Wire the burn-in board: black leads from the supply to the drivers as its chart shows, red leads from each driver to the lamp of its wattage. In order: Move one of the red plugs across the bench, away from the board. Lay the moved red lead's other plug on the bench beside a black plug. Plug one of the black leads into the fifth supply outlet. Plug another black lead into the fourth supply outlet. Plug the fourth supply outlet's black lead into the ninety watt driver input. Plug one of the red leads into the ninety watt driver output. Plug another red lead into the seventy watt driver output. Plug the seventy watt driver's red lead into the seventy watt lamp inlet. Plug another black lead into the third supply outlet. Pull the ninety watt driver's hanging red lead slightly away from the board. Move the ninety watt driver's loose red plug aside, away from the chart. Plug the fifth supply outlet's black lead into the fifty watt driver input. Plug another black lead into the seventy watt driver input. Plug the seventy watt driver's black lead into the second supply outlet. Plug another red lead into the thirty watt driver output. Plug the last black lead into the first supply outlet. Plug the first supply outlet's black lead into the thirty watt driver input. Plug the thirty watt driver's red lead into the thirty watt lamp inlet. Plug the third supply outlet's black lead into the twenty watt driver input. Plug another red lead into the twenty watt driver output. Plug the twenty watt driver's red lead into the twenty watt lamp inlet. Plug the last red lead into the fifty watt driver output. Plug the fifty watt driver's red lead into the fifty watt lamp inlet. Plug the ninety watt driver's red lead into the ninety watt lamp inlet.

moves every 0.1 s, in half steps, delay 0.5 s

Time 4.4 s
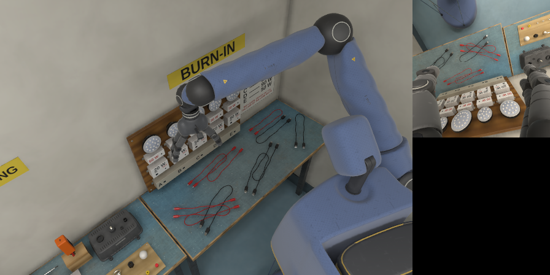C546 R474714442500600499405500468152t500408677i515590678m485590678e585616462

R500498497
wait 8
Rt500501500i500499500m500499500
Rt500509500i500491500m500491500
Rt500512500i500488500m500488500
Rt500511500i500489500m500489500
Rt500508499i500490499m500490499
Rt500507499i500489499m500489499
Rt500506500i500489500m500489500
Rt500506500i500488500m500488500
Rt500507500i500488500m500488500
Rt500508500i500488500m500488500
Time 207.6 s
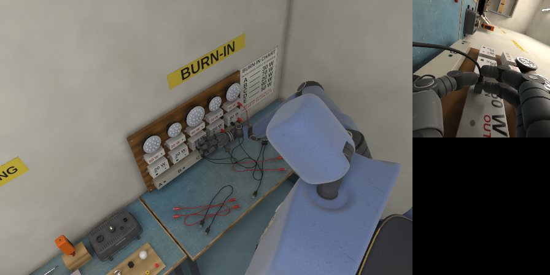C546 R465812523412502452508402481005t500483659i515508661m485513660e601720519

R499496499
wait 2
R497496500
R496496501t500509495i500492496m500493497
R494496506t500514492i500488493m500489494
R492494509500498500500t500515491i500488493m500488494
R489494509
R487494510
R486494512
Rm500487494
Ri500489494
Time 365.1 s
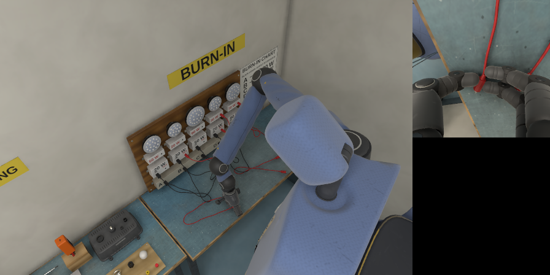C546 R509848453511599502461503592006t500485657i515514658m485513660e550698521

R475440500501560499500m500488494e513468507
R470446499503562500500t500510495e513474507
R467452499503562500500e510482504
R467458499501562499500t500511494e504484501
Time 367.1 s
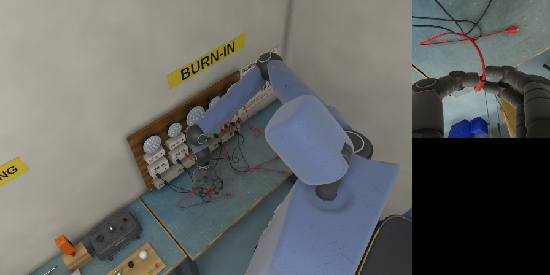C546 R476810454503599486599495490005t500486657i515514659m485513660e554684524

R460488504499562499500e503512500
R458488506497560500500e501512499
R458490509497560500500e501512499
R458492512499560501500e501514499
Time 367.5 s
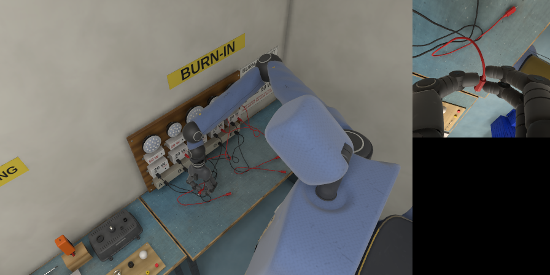C546 R467808455498599484585493448005t500486657i515514659m485513660e553685524

R461496518499562501500e506516500
R462498522499562501500e504518499
R462500528499562501500e504518499
R462502530499560501500e501514499
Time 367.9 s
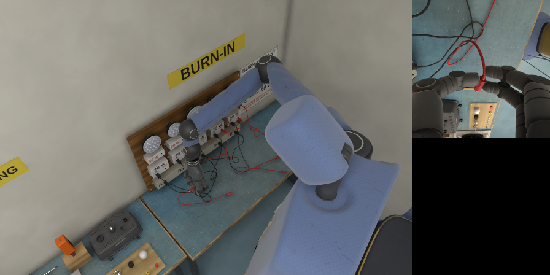C546 R458806457492598485554491416005t500486657i515514659m485513660e552687524

R460504533497560503500e500516497
R457506536497560503500
R457510539497558503500
R454510542500556503500
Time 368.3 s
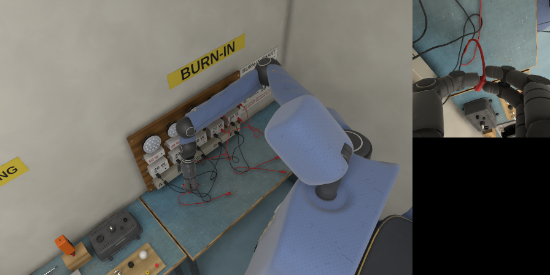C546 R451806462487598488518490402005t500486657i515514659m485513660e552690523

R455510540500548503500
R457510542500538503500
R460510539500524503500e481508493
R468510533500510500500t500509495m500489495
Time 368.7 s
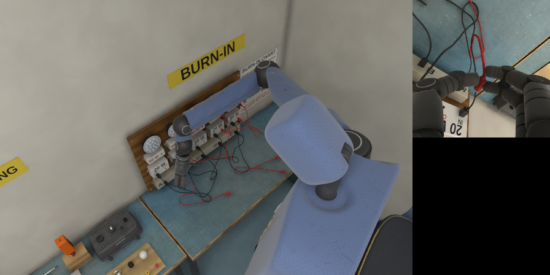C546 R441809472481598493470487405005t500486657i515514659m485513660e551694522

R478506523t500510495m500488495
R486502514t500509495
R493500504501500501500t500508496i500495497m500490495
hold
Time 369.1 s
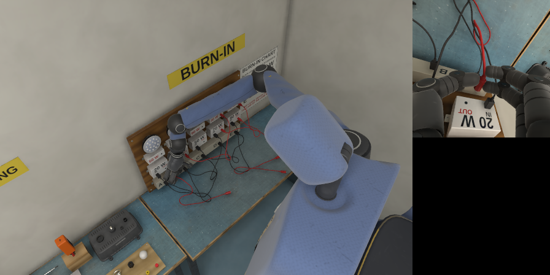C546 R432812481479598497449486415005t500486657i515514659m485513660e547696521

Rm500490495
hold
hold
R499498501t500508496i500495498
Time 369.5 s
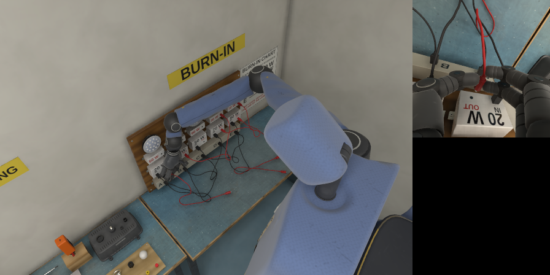C546 R430813484479598497448486415005t500486658i515514659m485513661e545697520

R494498509501498501500
R490498513
R490498513501498501500i500494497
R490498510i500495497
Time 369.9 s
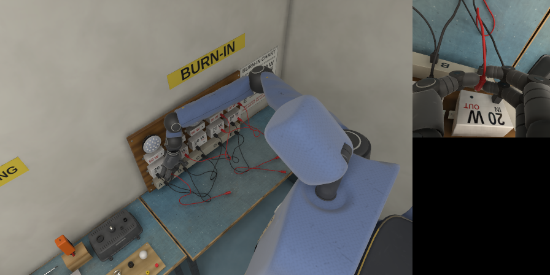C546 R430813484479598497449486415005t500486658i515514659m485513661e545697520

R492498506
R494498503i500494497
R496500501i500495497
R496498501
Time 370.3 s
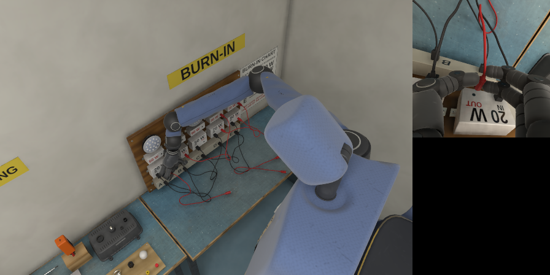C546 R428813487479598497450487415006t500486658i515514660m485513661e544697520

R496498501
hold
hold
Rt500510495i500493496m500488495
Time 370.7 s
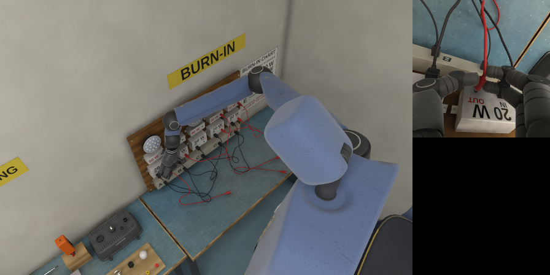C546 R427813488478598497450487415005t500486658i515514660m485513661e544697520

R497498500t500513493i500491495m500486493
R496498501507500504500i500490494
R493500504511500508500t500513492
R493500507512500511500
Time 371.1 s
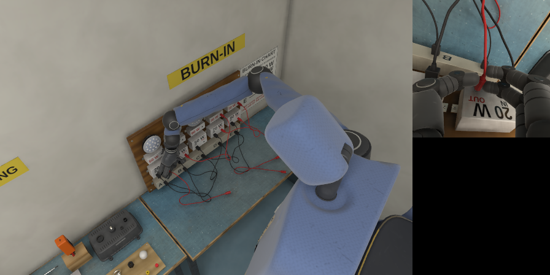C546 R426813489478598498450487414006t500486658i515515660m485513661e544697520

R490498510510500510500
R487496510507500507500
R486496512
hold
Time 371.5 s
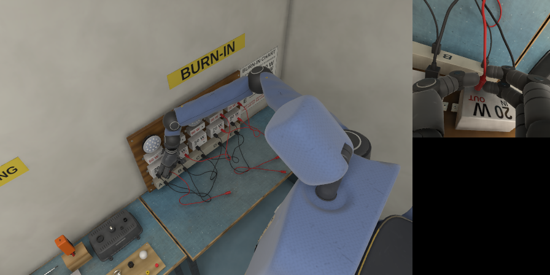C546 R426813489476597502450489414005t500486658i515514660m485513661e544697520

hold
R496494501
R500494497
R501494496
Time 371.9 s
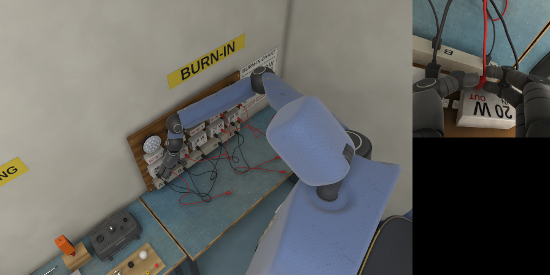C546 R425814490471596506451491413005t500486658i515514659m485513661e546698520

R503494494
hold
hold
Rt500511493i500492495m500488493
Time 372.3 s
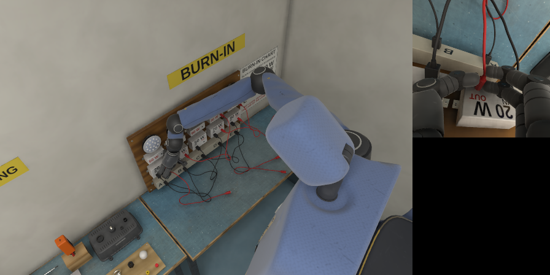C546 R425814490471595506451491414005t500486658i515514659m485513661e547698520

Rt500503497i500498498m500496497
Rt500494501i500505500m500505499
Rt500491502i500507501m500509500
Rt500491502i500507501m500509500
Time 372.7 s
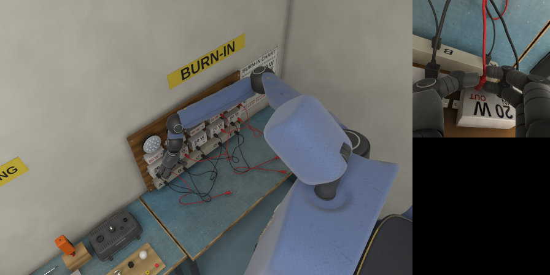C546 R425814490471595506451491414005t500486658i515514659m485513661e547698520

Rt500494500i500505500
Rt500499499i500502500m500502500
hold
R503496494i500499500e497494500
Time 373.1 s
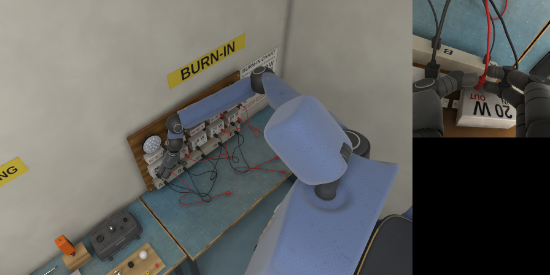C546 R425813490471595506451491414013t500481658i515518660m485516660e547698520

R508490489
R518482478
R529472467
R539464451501506499500
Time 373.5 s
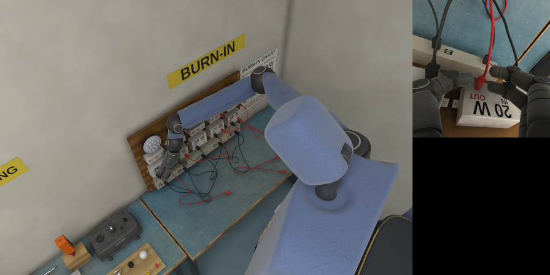C546 R425813490471595506451491413023t500476658i515522660m485522660e547698520

R551462435501514499500
R561468423500526497500e497492500
R569478414499536496500e484496496
R571484410500544494500e467504491
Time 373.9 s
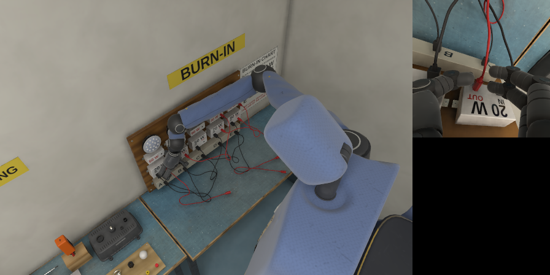C546 R428811486471595506451491414022t500477658i515522660m485522660e549696521

R571490410498550493500e450508482
R569492414498554493500e430480480
R569494422498554493500e418442479
R570492442498552493500e423414482
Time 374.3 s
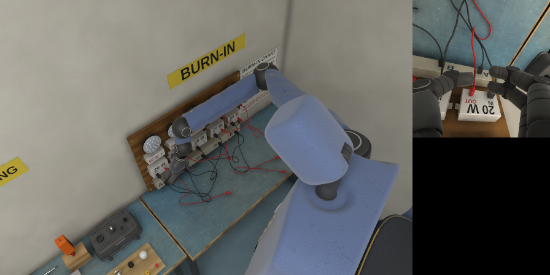C546 R441804472473596511437491423022t500477658i515522660m485522660e549694522

R573492462497550492500e442410485
R579494487497550492500e469420492
R582494510496552493500e496422501
R583494533494556494500e529436514
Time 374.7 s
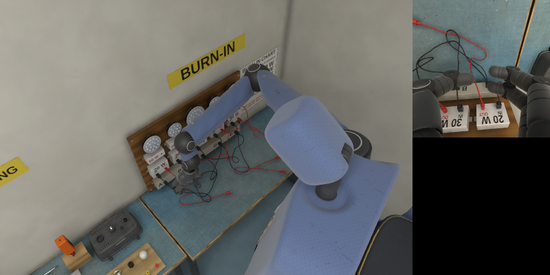C546 R457803454483597519411493455022t500477658i515522660m485522660e536690518

R579496548494558494500
R573502557493558493500e583494533
R570510562493558496500e595506537
R563520561494556497500e595514531
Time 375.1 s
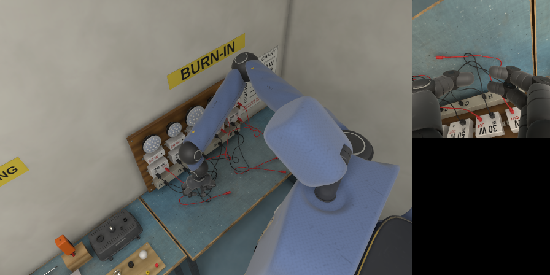C546 R474802452493598521401495490022t500477658i515522660m485522660e528672516

R559532554494550497500e591524527
R546546544494546497500e574532519
R536564535496544499500e562554513
R524578524497542500500e550568509
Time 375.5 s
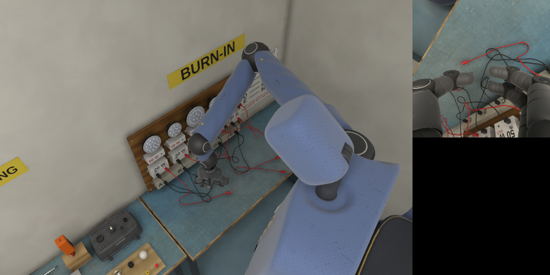C546 R489804465504599517405498531022t500477658i515522660m485522660e543668522

R514588514496542501500
R507594507496538501500
R501590501499530501500
R500578497499522501500e500548494
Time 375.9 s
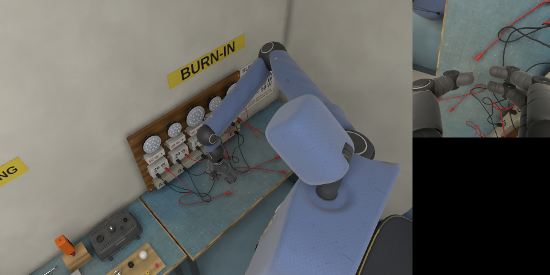C546 R497813473509599511418501558022t500477658i515522660m485522660e558675526

R499562496500512503500
R499544496500504503500
R501528496e514534497
R501512499e518526498
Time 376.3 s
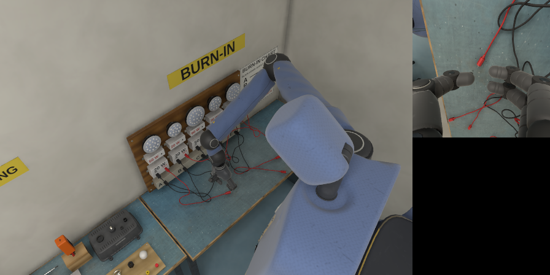C546 R499835475512599505438504579022t500477658i515522660m485522660e561690525

R501504499
hold
hold
hold
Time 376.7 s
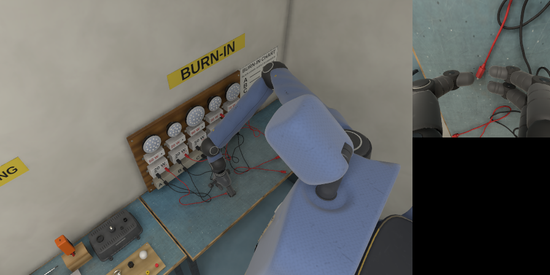C546 R499843475512599504441504581022t500477658i515522660m485522660e561697524

hold
R504514496500502500500
R507532496
R504538496500502500500
R501532499
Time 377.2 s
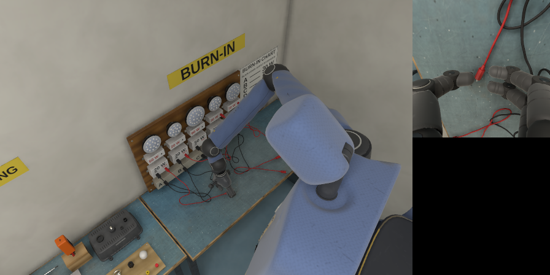C546 R499844475511599504441503581022t500477658i515522660m485522660e562698524

R500524497
R501518496
hold
R501508496
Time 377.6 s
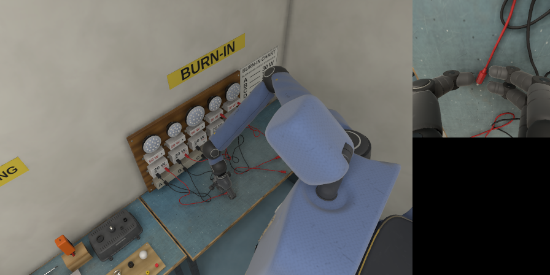C546 R500850475512599504442504582022t500477658i515522660m485522660e562702523

Rt500500501i500502504
hold
Ri500502503m500499499
Rt500502499i500501502m500497499
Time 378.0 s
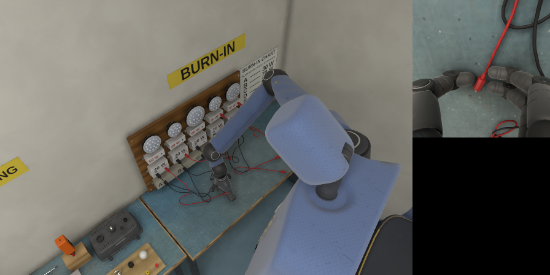C546 R500852475511599504442503582021t500477658i515520657m485522660e562704523

R501510496t500504498i500499501m500496498
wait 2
R503506494m500498500
Rt500501500
Ri500499503
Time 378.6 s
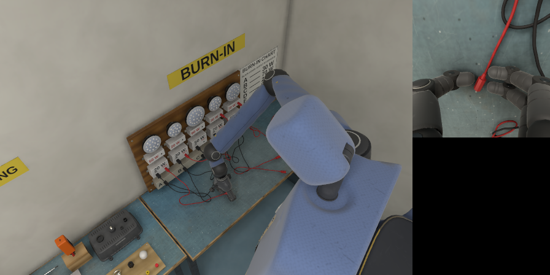C546 R500853475510599504443503582018t500479657i515520656m485519659e562704523

Rt500502500m500499500
Rm500499500
Ri500498503
Rm500499500
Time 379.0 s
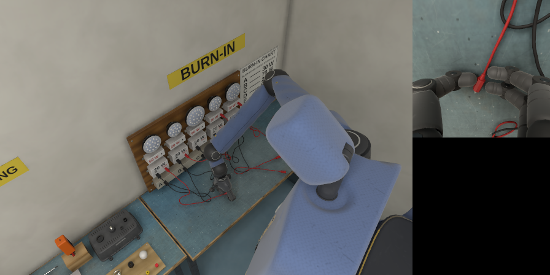C546 R499853475510599504443502582015t500481656i515519655m485517658e562704523

Rt500501500m500499500
hold
Ri500498503m500499500
Rt500501500
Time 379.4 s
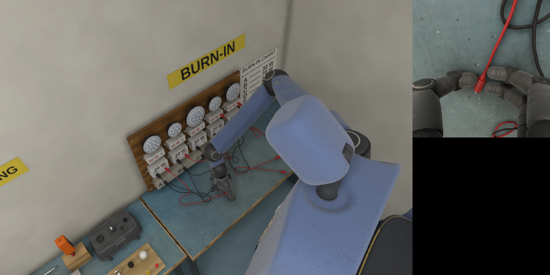C546 R499853475510599504443502582012t500483656i515519655m485516658e562704523

Rt500503499i500497502m500497499
R506502494t500506497i500494501m500494498e489500497
R506500494t500508496i500493500m500493497
R504494496t500508496i500493500m500493497
R504486499t500508497m500493497
R504466504501496499500i500494499m500492497
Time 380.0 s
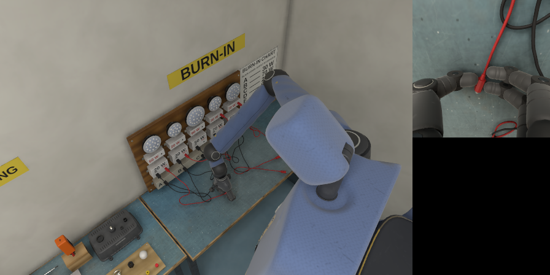C546 R499853475510599504443502582010t500484656i515517656m485515658e562704523

R506442506501490499500t500505498i500496499m500494498
R507422507499478499500t500505498i500496499e519450512
R506410508499466499500t500507497i500495498m500492497e520440514
R503402511501456499500t500508496i500493498e520434514
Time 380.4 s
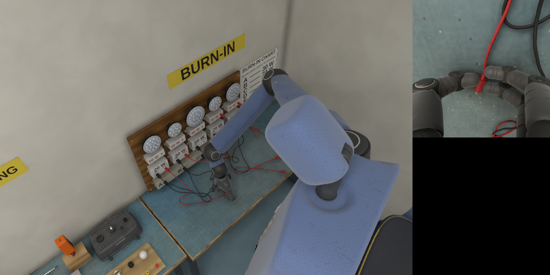C546 R500852475511599504442503582006t500486656i515514657m485514658e562703523

R500400508501448499500t500510495i500492497m500490496e517434511
R493404507500444497500e516438510
R487410507500442497500e511444505
R480414506500440497500m500490495e507446504
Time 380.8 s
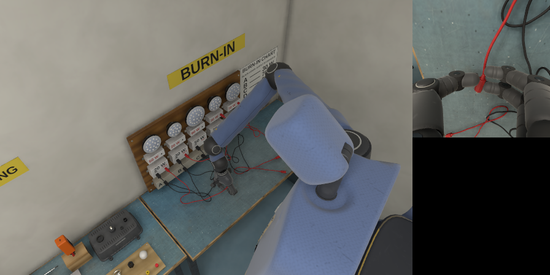C546 R501838477510599505431503572006t500486657i515514658m485514659e566693525

R477420503500440497500i500492496e503448503
R470422502501440499500e500452503
R468426502501442499500e500454500
R462428502499440499500e499452499
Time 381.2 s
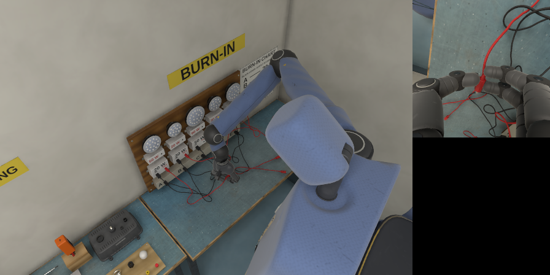C546 R500816480507599510406503535005t500486657i515513659m485514660e569680527

R456432505499440499500
R449434512500442500500
R445440519501442499500
R440448531501442499500
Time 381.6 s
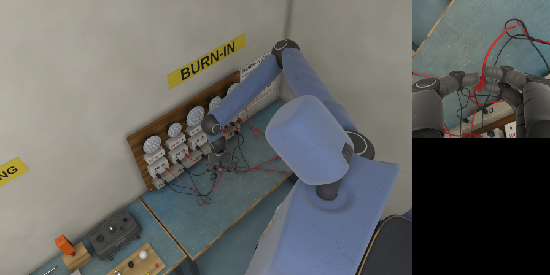C546 R493800481502599512400503492005t500486657i515513659m485514660e569669528

R436458538499444499500e493474496
R430470549499448499500e491482497
R427480555500452500500e484488496
R430492558501460501500e482494496
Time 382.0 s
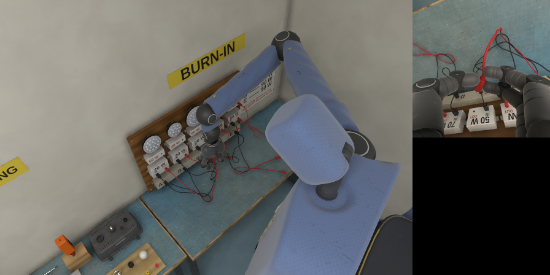C546 R484789484498599512410503456005t500486657i515513659m485514660e568661527

R437498553501470501500
R448500548501484501500
R461500535501494501500
R474500522t500509496i500493497m500491496
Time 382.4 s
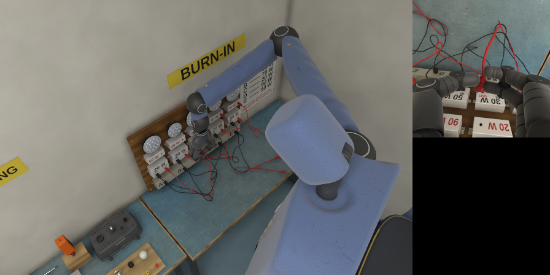C546 R469783494495599509433503426005t500486657i515513659m485514660e565656526

R483498512t500508496i500494497m500492496
R493498504
Rt500507496i500494497
hold
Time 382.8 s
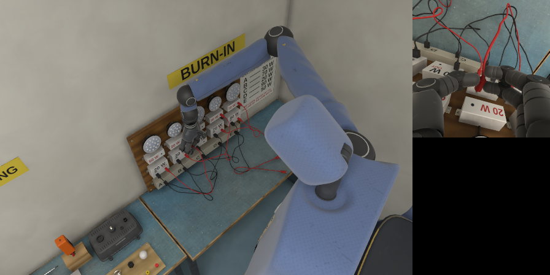C546 R458783505493599508445503417005t500486657i515513659m485514660e560656525

R500496497
Rt500508496
Rm500492497
R500496497
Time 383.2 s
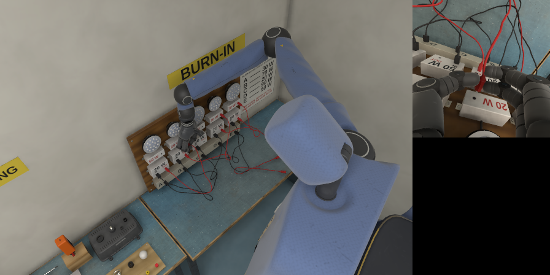C546 R456783507493599509445503417005t500486658i515513659m485514660e558656525

R496496501501500501500
R490494507504500504500
R489496509
R490496507
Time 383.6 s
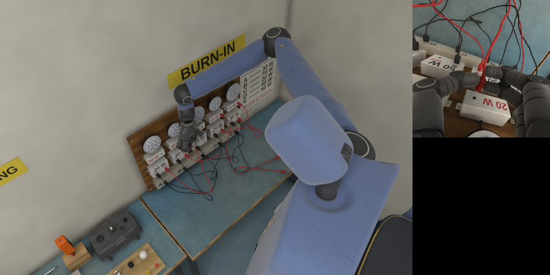C546 R456783507493599509445503417005t500486658i515513660m485514660e558656525

R492500506
R493500504
R494500503
R496496501
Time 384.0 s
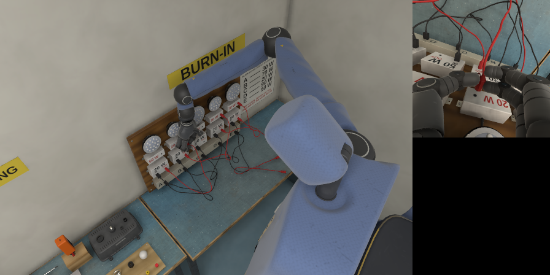C546 R454783509491599511444504417005t500486658i515513660m485514660e558656525

R496496501
R496496501
Rt500509495i500493496m500491495
Rt500510495i500492496m500490495
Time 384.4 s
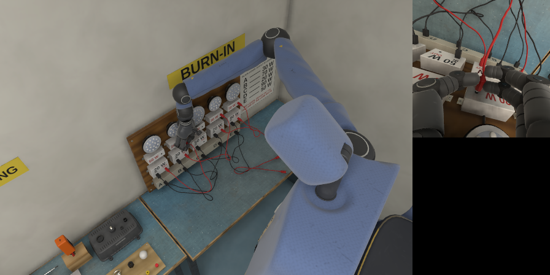C546 R453784510491599511444504417005t500486658i515513660m485514660e557657525

Rt500511493i500491495m500489494
hold
hold
R496496501504500504500t500513493i500490495m500488494
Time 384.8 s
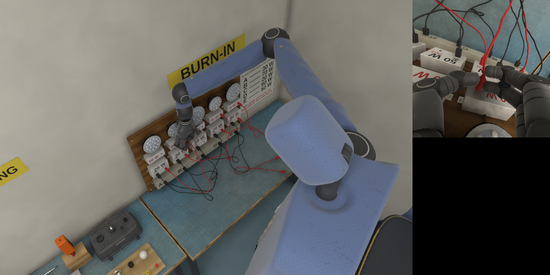C546 R452783511491599511445504417005t500486658i515513660m485514660e557657525

R493498504509500508500t500513492i500489494e507498501
R490498507509500508500m500487493e504500501
R489496509507500507500t500513492
R486496512506500506500
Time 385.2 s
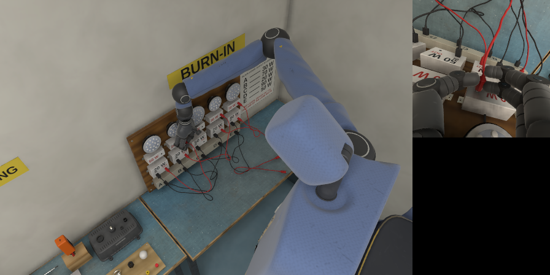C546 R452783511491599511445504417005t500486658i515513660m485513660e557657525

R486496512
hold
hold
R494494503500500500500
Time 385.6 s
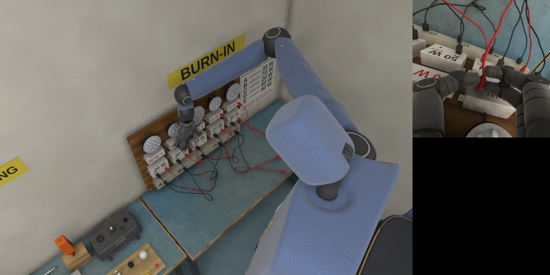C546 R451784512486598516444506417004t500487658i515513659m485514660e558657525

R499494499
R500494497
R501494496
hold
